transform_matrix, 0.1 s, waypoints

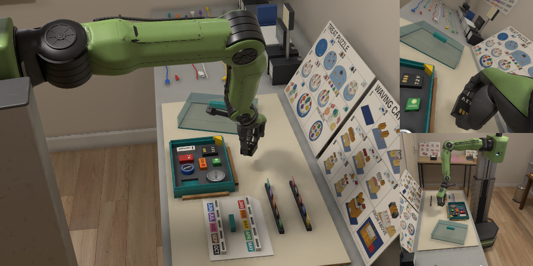R 319 -606 915, 0 0 -100, 78 -63 0, 42, tips 15 17 124, 24 74 126, 6 74 126, -10 43 56. Base. Camera -866 -224 1789, 82 -17 -55, -23 -97 -5
matrix: 0.630 0.776 -0.001 0.319 0.776 -0.630 -0.001 -0.606 -0.001 0.000 -1.000 0.915; gripper: 0.042; thumb: 0.015 0.017 0.124; index: 0.024 0.074 0.126; middle: 0.006 0.074 0.126; ring: -0.010 0.043 0.056
base: 0.000 0.000 0.000

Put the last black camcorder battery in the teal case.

matrix: 0.670 0.742 0.035 0.317 0.742 -0.670 -0.010 -0.597 0.016 0.032 -0.999 0.913; gripper: 0.028; thumb: 0.016 0.033 0.121; index: 0.023 0.067 0.125; middle: 0.006 0.066 0.123
